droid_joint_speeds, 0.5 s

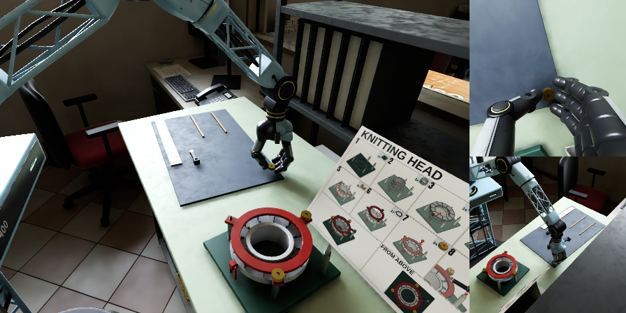R joints -20 56 -7 79 8 45 25, 822 224 43, 0 0 -100, 97 -24 0, 19, tips 0 -21 175, 30 16 177, 0 22 179, -30 16 177. Torso joints 580. Base. Camera 476 -516 632, 23 79 -57, 96 -28 0

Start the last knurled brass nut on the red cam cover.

[0.35, -0.30, 0.37, 0.42, -0.42, -0.12, -1.36, 0.98, 0.000, 0.008, -0.003, 0.000, -0.005, -0.002, 0.000, -0.009, -0.004, 0.000, -0.006, -0.002, 0.000, 0.000, 0.000, 0.000]
